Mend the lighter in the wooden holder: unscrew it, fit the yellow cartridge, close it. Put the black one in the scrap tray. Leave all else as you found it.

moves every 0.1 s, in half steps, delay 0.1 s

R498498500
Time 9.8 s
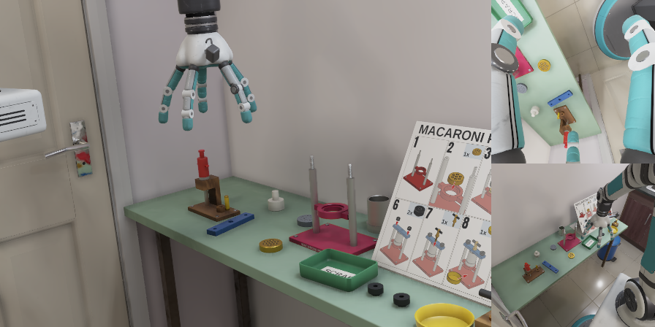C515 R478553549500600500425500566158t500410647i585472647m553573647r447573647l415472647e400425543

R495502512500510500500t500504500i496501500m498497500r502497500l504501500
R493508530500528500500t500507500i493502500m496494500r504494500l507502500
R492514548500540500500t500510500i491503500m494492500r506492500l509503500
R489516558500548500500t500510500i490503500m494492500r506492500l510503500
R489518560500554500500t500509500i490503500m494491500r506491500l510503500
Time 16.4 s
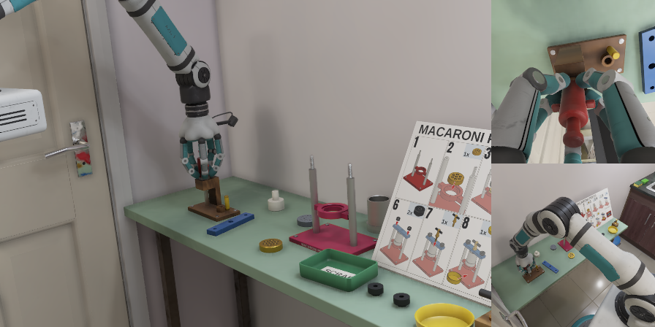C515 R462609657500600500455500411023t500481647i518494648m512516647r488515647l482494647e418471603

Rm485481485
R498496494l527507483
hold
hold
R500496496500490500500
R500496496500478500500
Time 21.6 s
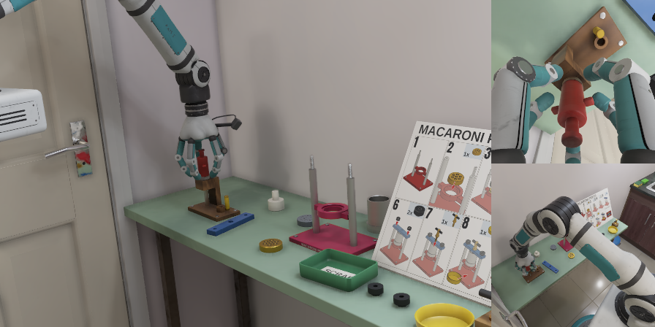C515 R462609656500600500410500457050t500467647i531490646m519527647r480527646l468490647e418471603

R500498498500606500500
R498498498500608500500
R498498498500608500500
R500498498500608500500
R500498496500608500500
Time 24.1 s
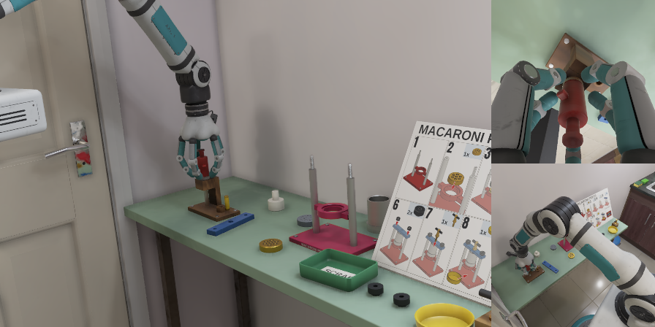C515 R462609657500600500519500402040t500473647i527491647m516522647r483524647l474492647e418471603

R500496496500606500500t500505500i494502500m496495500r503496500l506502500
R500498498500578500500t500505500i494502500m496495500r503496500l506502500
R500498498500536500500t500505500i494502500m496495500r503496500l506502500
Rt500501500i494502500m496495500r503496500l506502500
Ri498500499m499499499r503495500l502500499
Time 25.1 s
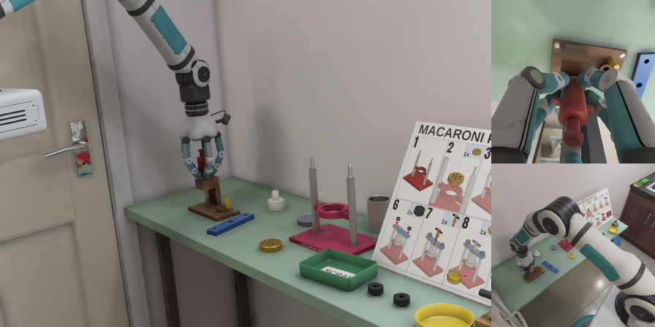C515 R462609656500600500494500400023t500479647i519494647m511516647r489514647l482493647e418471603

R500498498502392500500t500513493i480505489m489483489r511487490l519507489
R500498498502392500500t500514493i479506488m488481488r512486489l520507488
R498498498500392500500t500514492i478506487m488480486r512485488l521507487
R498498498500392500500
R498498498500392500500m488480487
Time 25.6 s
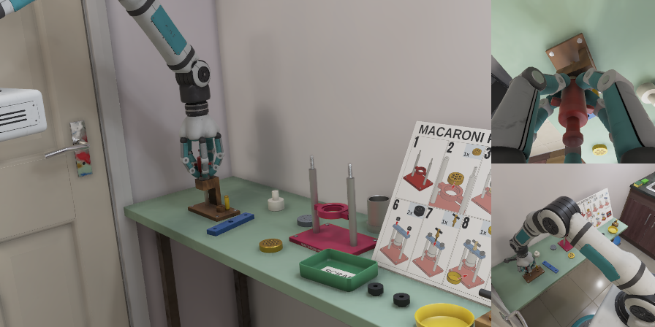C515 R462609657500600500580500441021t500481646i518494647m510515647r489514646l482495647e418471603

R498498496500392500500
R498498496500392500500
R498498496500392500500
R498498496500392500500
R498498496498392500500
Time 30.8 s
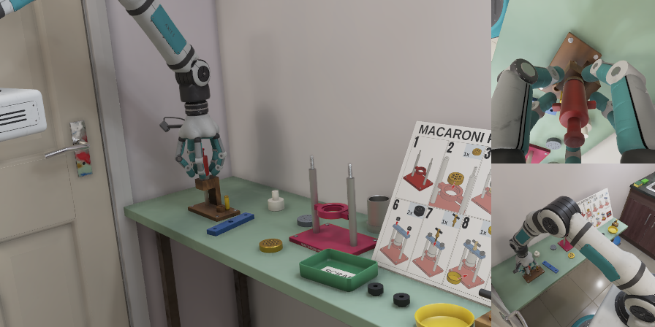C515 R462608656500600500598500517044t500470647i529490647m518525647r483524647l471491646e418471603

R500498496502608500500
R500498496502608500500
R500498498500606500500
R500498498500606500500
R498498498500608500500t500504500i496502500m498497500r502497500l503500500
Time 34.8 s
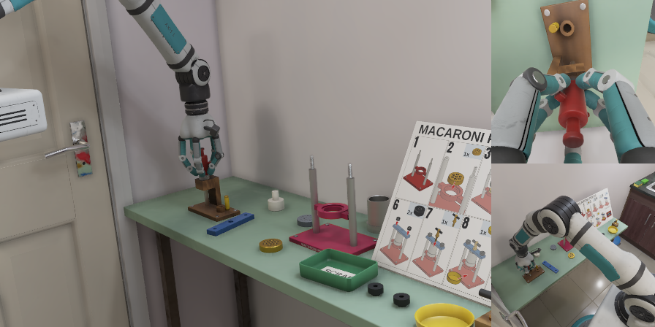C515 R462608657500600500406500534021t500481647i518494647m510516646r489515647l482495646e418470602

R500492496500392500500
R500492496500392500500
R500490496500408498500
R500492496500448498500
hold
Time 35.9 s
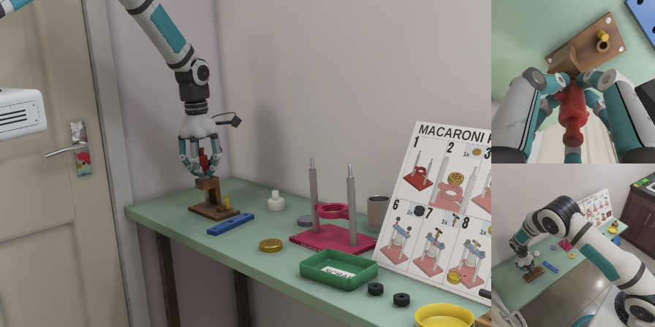C515 R462608657500600500422500438024t500479647i519494647m511516647r488515647l480494647e417470602

R500498498500508500500t500500499i500500499l500500499
R500498498500546500500t500498499i502499499m502502499r499502499l499500499
R500498498500584500500t500494499i506498499m503504499r496506499l494498499
R500498496500604500500t500491500i510497500m505507500r493509499l490496500
R500498498500608500500t500493500i508498500m505506500r495507500l492497500
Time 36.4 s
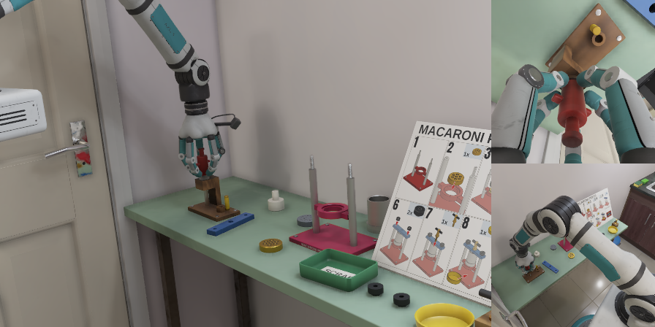C515 R462608656500600500406500465029t500476646i521493646m512518646r487518647l478494646e417470602

R500498498500608500500t500497500l496498500
R500498498500608500500i501500500m502502500l499500500
R500498496500608500500
R500498496500606500500l500500501
R500496498500606500500
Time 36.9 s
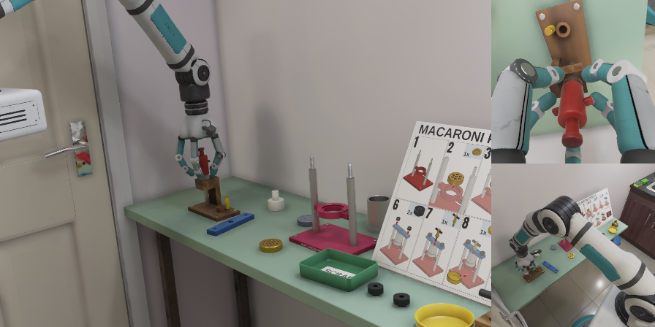C515 R462608656500600500420500560044t500470646i529491646m517524646r482524647l471491646e417470602

R500498498502608500500
R500498498502608500500
R500498496500608500500
R500496498500608500500
R500498498500608500500
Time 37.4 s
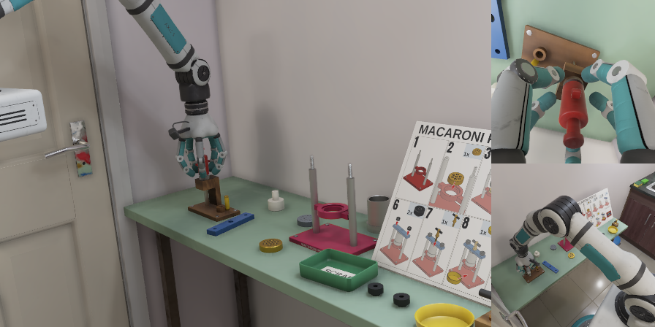C515 R462608656500600500506500600044t500470646i529491646m517524646r482524647l471491647e418470602

R500498498500606500500
R500498498500606500500
R500498498500608500500
R500498496500608500500
R500498496502608500500
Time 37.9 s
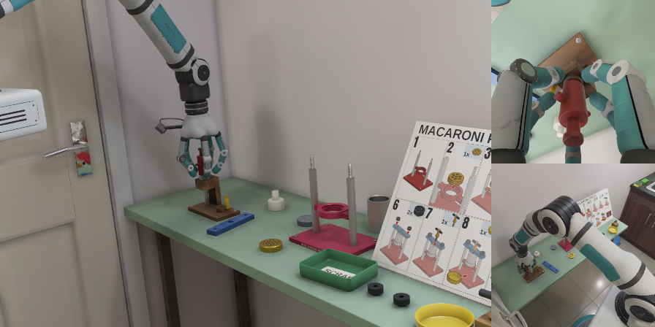C515 R462608657500600500592500540044t500470646i529491646m517524646r482524647l471491647e417470603

R500498496502608500500
R498498498500608500500
R498498498500606500500
R500498498500606500500
R500498496500608500500
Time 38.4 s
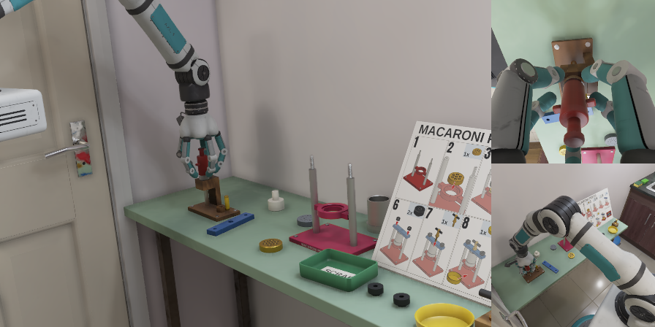C515 R462608657500600500589500454044t500470646i529491646m517524646r482524647l471491647e417470602

R500498496500608500500r501499500l502500500
R500498498500608500500t500504500i496501500m498497500r503496500l505501500
R500498498500608500500l505502500
R500498498500608500500t500505500i496501500m498496500r503496500l505502500
R500498498500606498500t500505500i496502500m497496500r503496500l505502500
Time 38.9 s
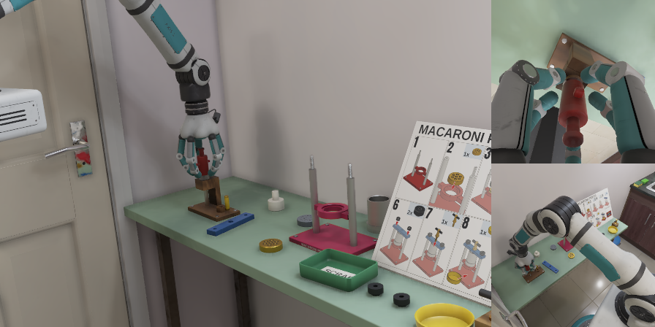C515 R462608656500600500509500400038t500473646i526491646m516523646r484522647l474491647e418470602

R500498498500578498500t500505500i496502500r503496500l505502500
R498498498502536500500t500505500i496502500m497496500r503496500l506502500
Rt500505500i496501500m497496500r503496500l506502500
R500498496t500505500i495501500m497496500r503495500l506502500
R500498496500482500500t500499500i495501500m497496500r503495500l501500499
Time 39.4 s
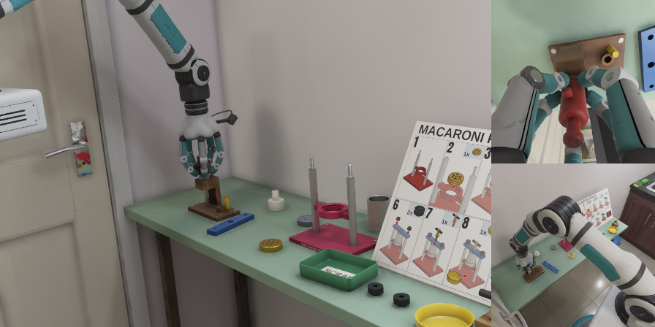C515 R462608657500600500455500411025t500480647i521493647m512517647r488516647l481494648e417470602

R500498496500452500500t500504498i496501498m497496498r503496497l507502496
R500498496500424500500t500509495i489503494m494490494r508490493l514505492
R500498498500406500500t500514493i484505490m491486490r511487489l520507489
R500498498500396500500t500512494i486504492m493488492r510489492l517507491
R500496498500392500500t500513493i485504491m492487491r510487490l518506489
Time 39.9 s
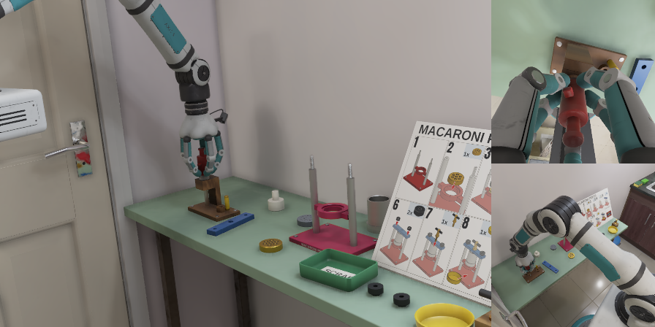C515 R462608657500600500504500400022t500480647i519494646m511516646r489514647l482494647e417470602

R500496496500392500500t500514493i483505490m491485490r511486489l520506488
R500496498500392500500t500514492i482505489m490484489r512485488
R500496498500392500500r511485489
R500496498502392500500l520506488
R500496498502392500500
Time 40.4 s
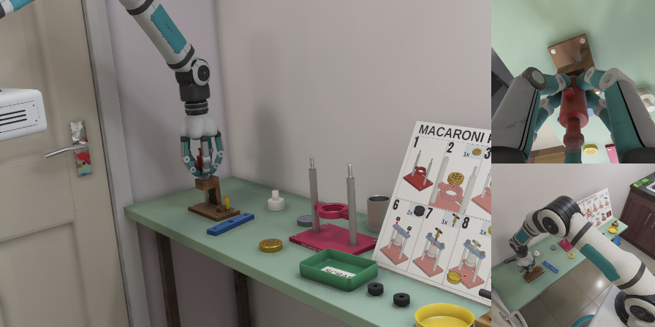C515 R462608656500600500586500449021t500481646i519494646m511516646r489514646l483495647e417470602

R500496498500392500500
R500496498500392500500
R498496498500392500500
R498496498500392500500
R498496496500392500500
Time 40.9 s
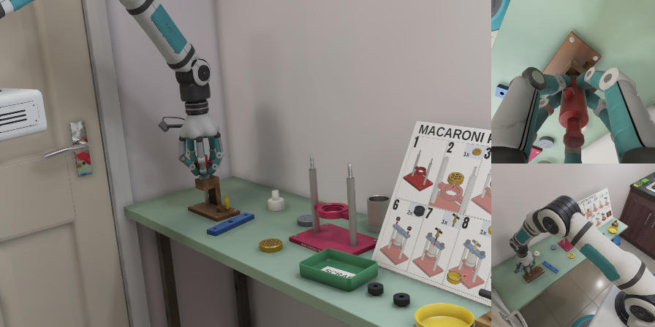C515 R462608657500600500585500553021t500481646i519494646m510516646r489514646l483495647e417470602

R498496496500392500500
R498496496500392500500i482504490m491483489r512485489
R498496496500392500500
R498496496500392500500
R498496496500392500500
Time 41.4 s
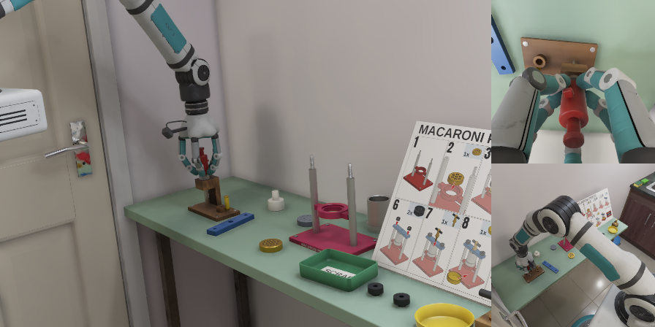C515 R462608657500600500512500599021t500481646i519494646m511516646r489514646l483495647e417470602

R498496496500392500500
R498496496500392500500
R498494496498392500500
R498494494498392500500
R498494494500392500500m492483489l521505488
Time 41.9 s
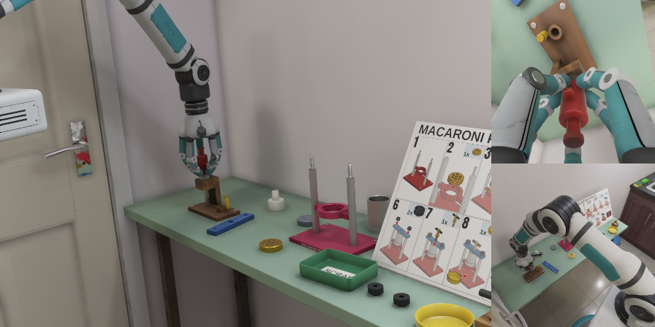C515 R462608657500600500417500556021t500481646i519494646m511516646r489514646l483495647e417470602

R498492494500392500500
R500492494500392500500
R500492494500392500500
R500490494500392500500
R500490496500420500500
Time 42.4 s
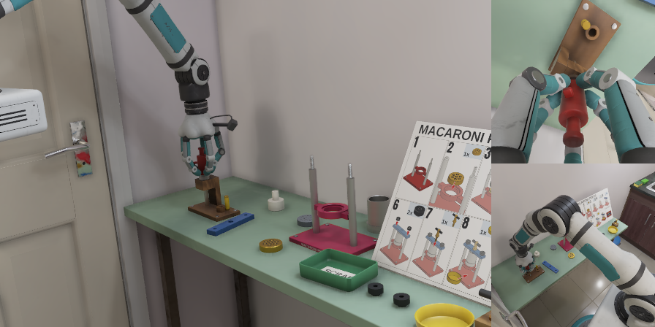C515 R462607657500600500405500470021t500481646i519494646m511515646r489514646l483495647e417470602

R500492496500462500500
hold
hold
R502494496t500510495i487504493m494488493r508490493l515504492
R502496496500502500500t500503499i496501498m498496498r502497498l505501498
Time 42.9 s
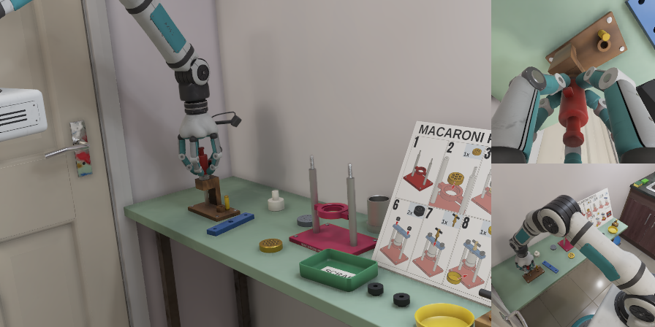C515 R462607657500600500422500437021t500481646i519493646m511515646r489514646l483494647e417470602

Rt500499500i501500500m500501500r500501500l499500500
hold
Rt500499500i501500500m501500500r500501500
R500498496500508500500m501500499r500500499l500500499
R500498496500544500500t500497499i503499499m502502499r499502499l498499499
R500498496500584500500t500493500i506498500m505506500r495507500l492497499
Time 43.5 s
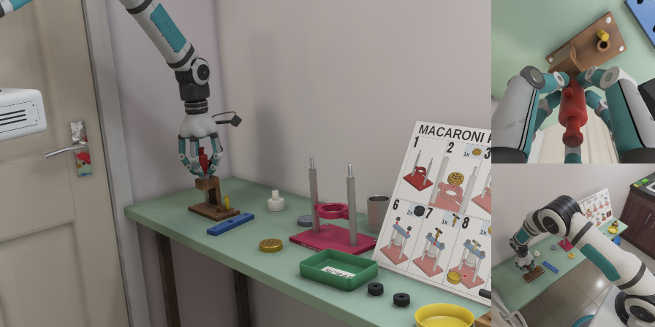C515 R462607657500600500420500439026t500478647i521493647m512517646r488516647l480494648e417470602

R500498498500604500500t500492500i508498500m505507501r494509500l489495499
R500498498500608500500i506498501r495506501l492497500
R500498498500608500500r498503500l497499500
R500498496500606500500
R498498498500606500500
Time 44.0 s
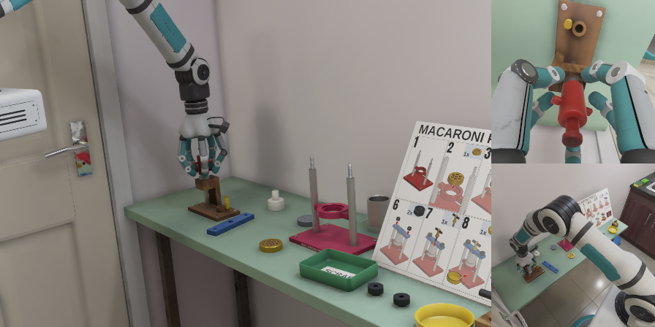C515 R462607657500600500403500524043t500470647i528491647m517523647r483524647l471490647e417470602

R498498498500608500500
R500498498500608500500
R500498496500608500500
R500498496500608500500
R500498498502608500500
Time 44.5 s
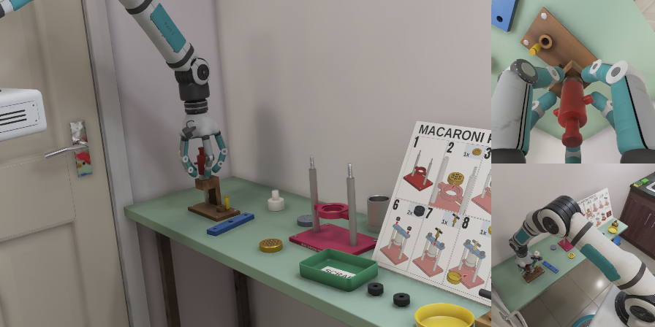C515 R462607656500600500467500594043t500470647i528491647m517524647r483524646l471491646e417470602

R500498498502608500500
R500498496500606500500
R500498496500606500500
R500498498500608500500
R500498498500608500500
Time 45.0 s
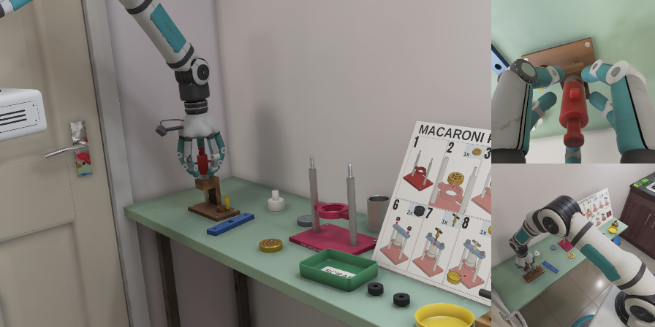C515 R462607656500600500561500579043t500470647i528491647m517524647r483524646l471491646e417470602

R500498498502608500500
R500498498502608500500
R500496496500608500500
R500498496500606500500
R500498498500606500500
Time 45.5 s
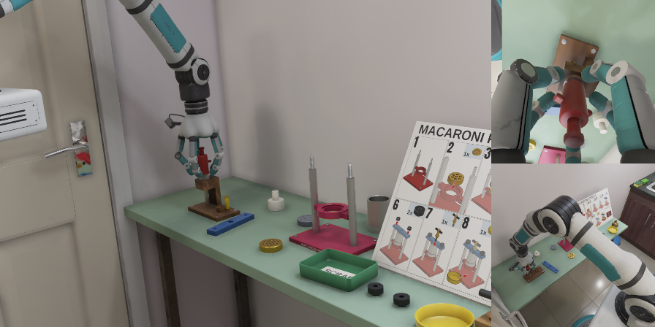C515 R462607656500600500598500482043t500470647i528491647m517524647r483524646l471491646e417470602

R500498498500608500500
R500498498500608500500
R500498498502608500500t500502500i499501500m499499500l501500500
R500498498502608500500t500505500i495502500m497496500r502497500l504501500
R500498496500608500500t500505500r503496500
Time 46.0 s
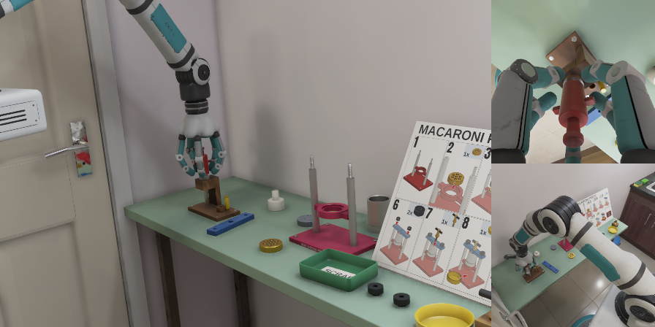C515 R462607657500600500547500412043t500470647i528491647m517524647r483524646l472491646e417470602

R498498496500606500500t500505500i495502500m497496500l505502500
R498498498500606500500t500505500i495502500m497495500r503496500l505502500
R500498498500580500500t500505500i495502500m497496500r503496500l505502500
R500498498500536500500t500505500i494501500m497495500r503496500l505502500
R500498496500508500500t500505500i494501500m497495500r503496500l505501500
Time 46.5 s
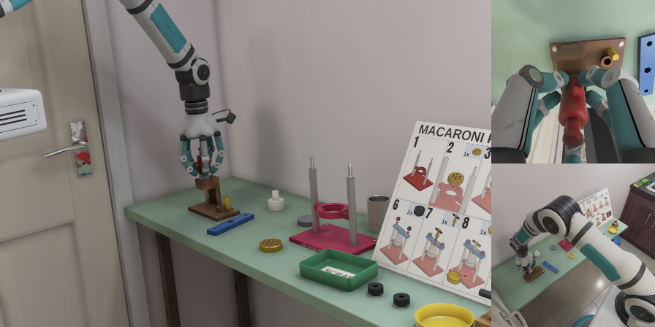C515 R462607657500600500458500409029t500478647i521493647m513518647r486519647l478493647e417470602

Rt500500499i499500500m496495500r503496500l505501500
R500498496500482500500t500500499m499499499r503496500l501500500
R500498498500452500500t500506497i492503496m496494496r503496497l506502497
R500498498500424500500t500513495i484505492m492489492r507491493l513505492
R500498498500404500500t500514494i482505491m491486491r508490492l515506491
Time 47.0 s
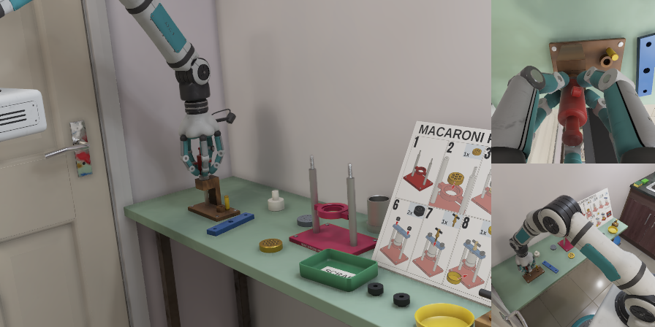C515 R462607656500600500470500405023t500479647i520494648m511516647r488515647l481493647e417470602

R498498498500396500500m491485491r509489492l515506491
R498496496500392500500t500513493i481505489m491483489r510487491l517507490
R498496496500392500500t500514492i480505488m490481488r511486489l518507489
R498496496500392500500t500515492i479505487m489481487r512485489l519507488
R500496496500392500500
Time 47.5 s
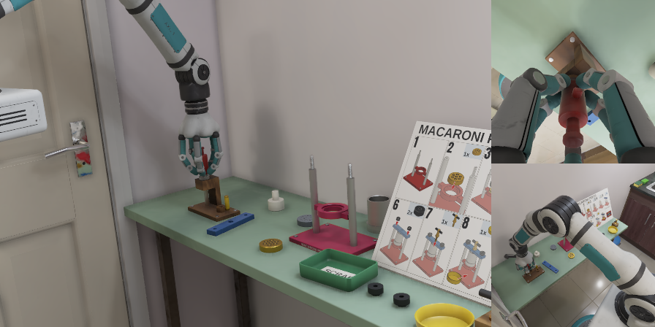C515 R462607657500600500559500419021t500481647i518495647m510516647r489515646l482494646e417470602

R500496496500392500500l519507489
R500496496500392502500
R500496496500392502500
R498496496500392500500m490480488
R498496496500392500500
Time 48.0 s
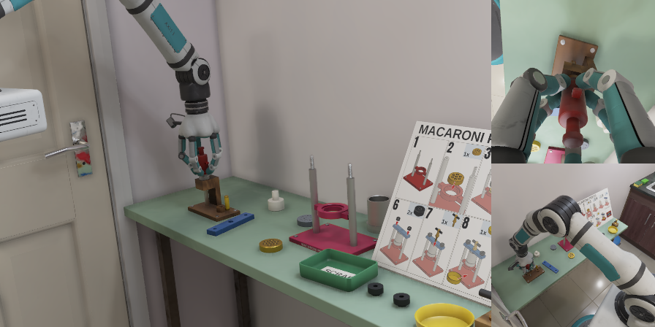C515 R462607657500600500600500506021t500481647i518494647m510516647r489515646l482494646e417470602

R498496496500392500500
R500496496500392500500
R500496496500392500500
R500496496500392500500
R500496496500392500500
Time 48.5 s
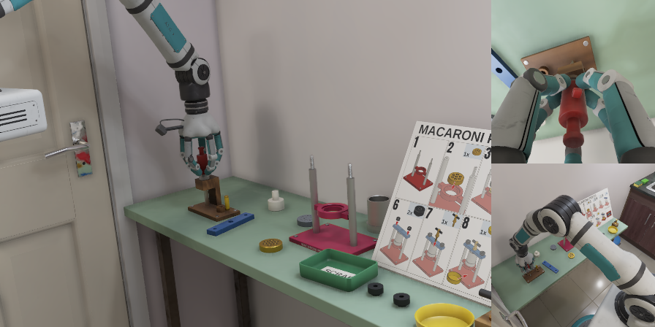C515 R462607657500600500549500587021t500482647i518494647m511516647r489515646l482495646e417470602

R498496496500392500500
R498496496500392500500
R500496496500392500500
R500496496500392500500
R498496496500392500500i479506488m490479487
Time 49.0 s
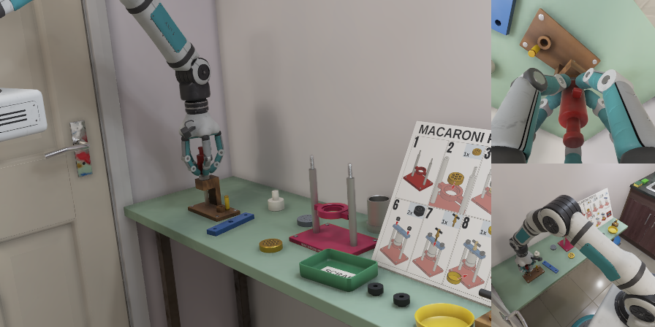C515 R462607657500600500454500589021t500482647i518494647m510515647r489515646l482495646e417470602

R498494496500392498500
R500494496500392498500
R500494496500392500500
R500492496500392500500
R500492496500392500500
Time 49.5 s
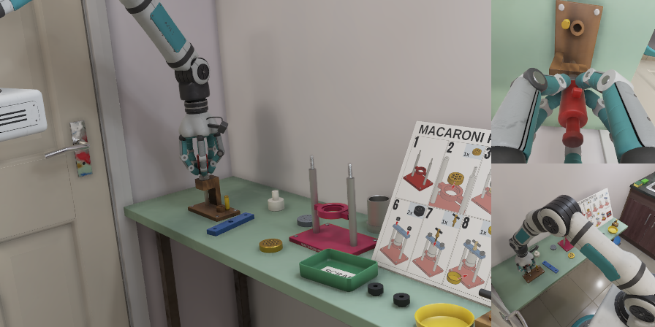C515 R462607657500600500400500509021t500481647i518494647m510515647r489515646l482494647e417470602

R500492496500392500500
R500492496500420500500
R500492496500462500500
hold
hold
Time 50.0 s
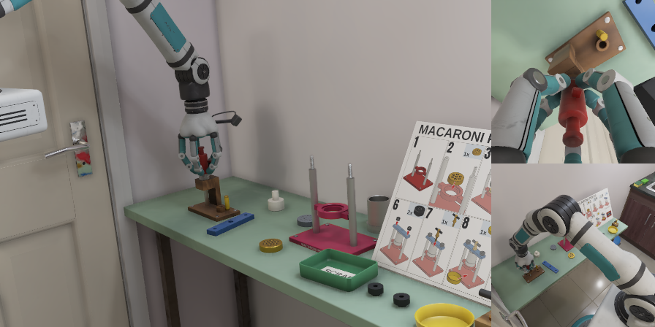C515 R462607657500600500422500437021t500481647i518494647m510515647r489515646l482494647e417469602

R500494496t500511495i485505492m493485492r508489493l514505492
R500498496t500503499i496501498m498495498r502497498l504501498
Rt500499500i501500500m500501500r500501500l499500500
Rr500501500
R500498498m501501500r500501500
R500498498500508500500t500500499i501500499l500500499
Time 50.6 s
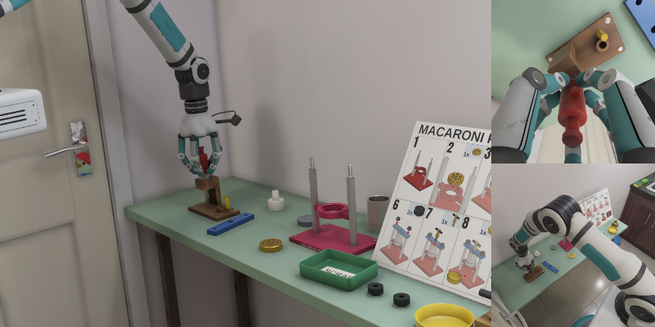C515 R462607656500600500422500438025t500479648i520493648m511517648r488516647l479493647e417470602

R500498498500544500500t500497499i503499499m502502499r498503499l497499499
R500498496500584500500t500493499i507498499m505506499r496506499l493498499
R500498496502604500500t500490499i509497500m506508499r494508500l491497500
R500498498502606500500t500493500i507498500m505506500l494498500
R500498498500606500500t500497500r498503501
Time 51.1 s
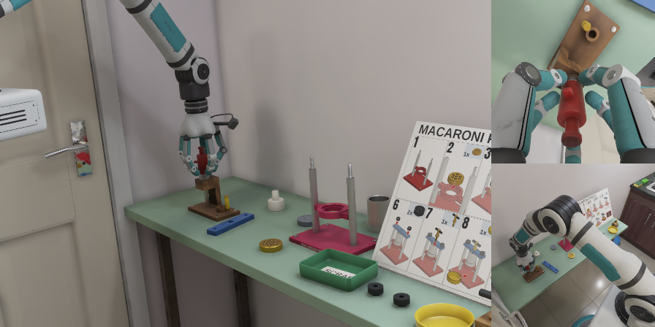C515 R462607656500600500401500484036t500473646i525492647m515521646r485521646l474492646e417470602

R500498498500606500500i501500500
R500498498500606500500
R500498498500606500500
R500498498500608500500
R498498498500608500500
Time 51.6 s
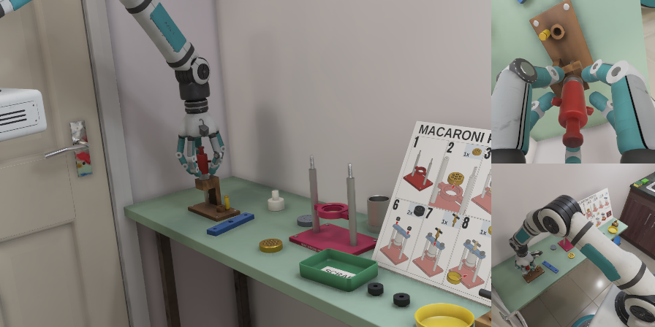C515 R462607656500600500432500573044t500470646i529491647m517524647r483524647l471491646e417470602

R498498498500606500500t500503500i497501500m498497500r502497500l502501500
R500498496500606500500t500504500i495502500m497496500r503496500l504501500
R500498496502606500500t500504500m497496500r503496500
R500498496502606500500t500504500i495502500m497496500r503496500l504501500
R500496498500590500500t500504500i495501500m497496500r503496500l504501500
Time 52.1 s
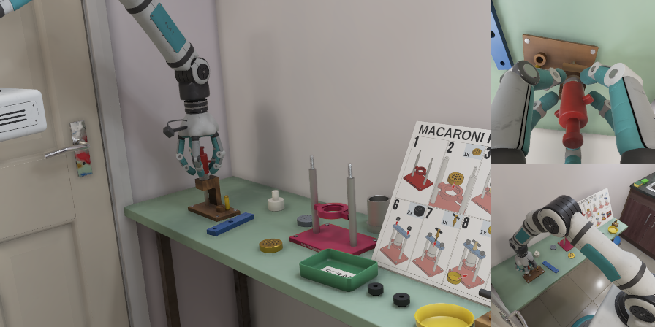C515 R462607656500600500524500597036t500473646i525492647m515521647r485521647l474492646e417470602

R500496498500550500500t500504500i495501500m497496500r503496500l504501500
R500498498t500504500i495501500m497495500r503495500l504501500
Rt500504501i495502500m497495500r503495500l504501501
R500498496500488500500t500504500i495502499m499499499r500500499l504502500
R500498496500462500500i499501499l505502500
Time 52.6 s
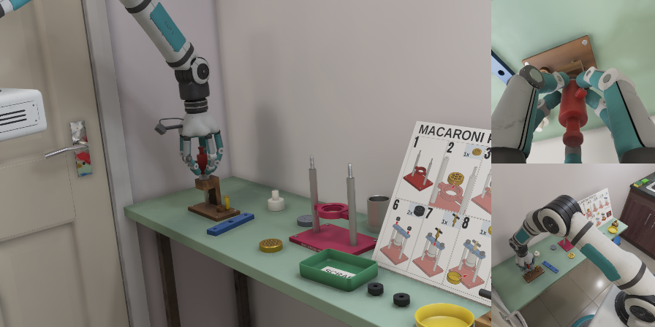C515 R462607657500600500561500579025t500479647i519493647m512516648r488517648l479493647e417469602

R500500496500434500500t500500499m500500499l506502500
R500500496500414500500t500505498i491502496m495491496r507492496l506502497
R500498498500402500500t500509496i484503493m491486493r511486493l512504493
R498498498500398500500t500512494i481505490m489483490r512484491l515506490
R498498498500398500500t500513493i480505489m488483489r512484490l517507489
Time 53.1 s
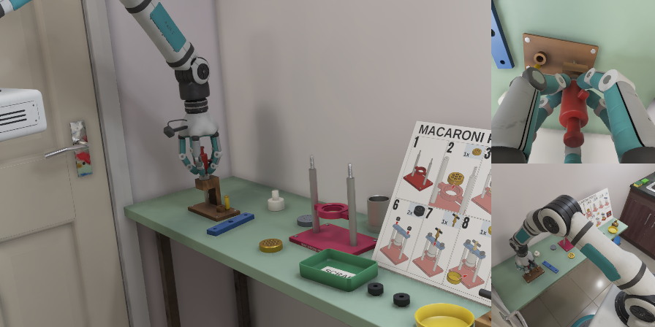C515 R462607657500600500504500600023t500481647i519495647m511516647r488516647l482493647e417469602

R500498496500398500500t500514492i479506487m488482488r514483488l519508488
R500498496500398500500
R500496496500398500500
R500496498500398500500
R500496498500400500500
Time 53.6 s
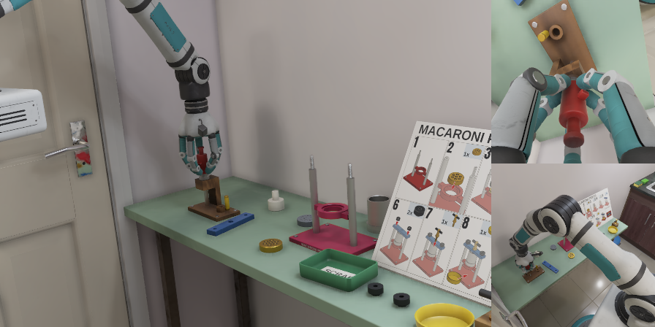C515 R462607657500600500421500562021t500482646i518496647m511516647r488515647l483493647e417469602

R498496496500400500500
R498496496500398500500
R500496496500398500500
R500496498500398500500
R498496498500414500500i479505488l518508489
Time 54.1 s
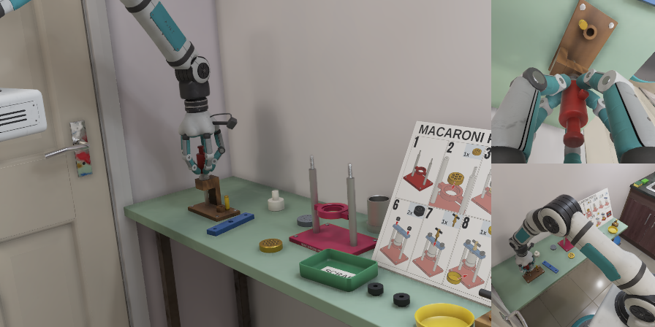C515 R462606656500600500404500473021t500482646i518496647m511515647r488515647l483493647e417469602

R498496496500452500500
hold
hold
R500484498
R498466498
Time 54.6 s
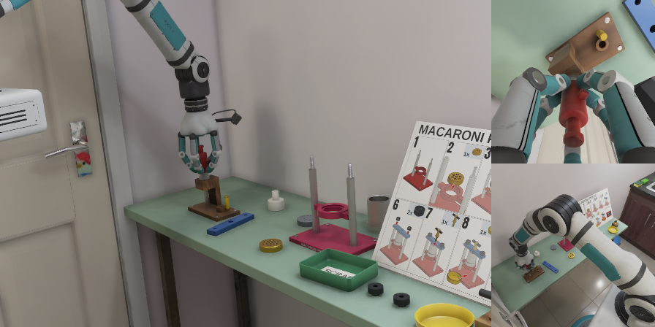C515 R462606656500600500422500438021t500481646i518495647m511515647r488515647l483493647e417469602

R494448500t500512494i481504489m489485490r513486490l514506491
R486440505t500510495i484503491m491488492r511488491l511505493
R461454518
R435476531
R420496539l512505494
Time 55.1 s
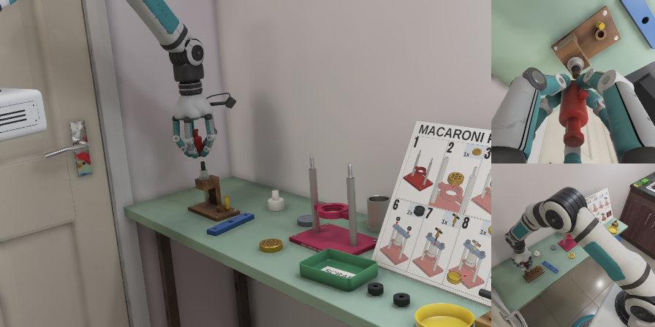C515 R458594659500600500422500438022t500481646i518495647m511515647r488515647l482493646e413461600

R422508541
R437536531
R455564518
R476582509t500511494i482503490m490487491r512487490
R488588505t500510495i483503491m491487492r512488491l511505494
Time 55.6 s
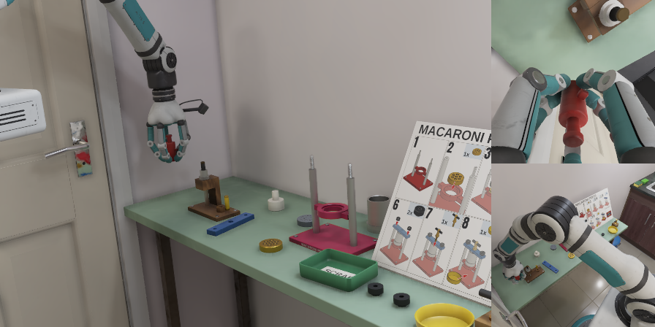C515 R440602668500600499422500438022t500481646i518495647m511515647r488515647l482493647e405464607

R494590500t500511494m490487491r512487490l512505493
R498586498t500513493i481504489m489485490r513485489l514506492
R500578498t500514493i479505488m488484489r514484488l516506491
R500566496t500515492i478505487m487483488r514483487
R500544496t500512493i481504489m489485490r513485489l514506492
